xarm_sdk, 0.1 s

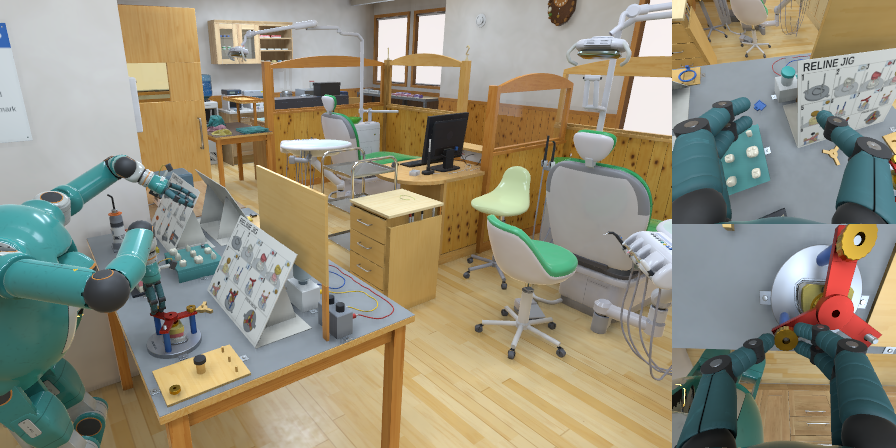R 362 -123 100, 2 0 -100, 38 -92 1, 21, tips 0 -19 145, 12 19 147, -12 19 147. L 484 215 314, 82 -5 -57, -3 -100 5, 73, tips 0 46 145, 12 -45 147, -12 -44 147. Base. Camera 549 -1422 801, 26 90 -35, 96 -28 -1
right.set_servo_cartesian([362.2, -123.2, 100.3, 179.4, -1.1, 22.6])
right.set_gripper_position(139)
right.move_thumb(0.0, -18.9, 145.0)
right.move_index(11.5, 18.8, 146.7)
right.move_middle(-11.5, 18.7, 146.6)
left.set_servo_cartesian([483.9, 214.8, 313.9, 174.8, -55.1, 2.6])
left.set_gripper_position(491)
left.move_thumb(0.0, 45.6, 145.4)
left.move_index(11.5, -44.5, 146.7)
left.move_middle(-11.5, -44.1, 146.6)
base.move(0.0, 0.0, 0.0)

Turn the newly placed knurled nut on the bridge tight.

right.set_servo_cartesian([361.8, -124.0, 100.3, 179.2, -0.7, 51.9])
right.set_gripper_position(183)
right.move_thumb(0.0, -21.6, 145.0)
right.move_index(11.5, 21.5, 146.6)
right.move_middle(-11.5, 21.6, 146.4)
left.set_servo_cartesian([484.1, 214.8, 313.8, 174.8, -55.1, 2.6])
left.set_gripper_position(496)
left.move_thumb(0.0, 46.4, 145.4)
left.move_index(11.5, -45.4, 146.7)
left.move_middle(-11.5, -44.4, 146.6)
base.move(-0.1, 0.1, 0.0)
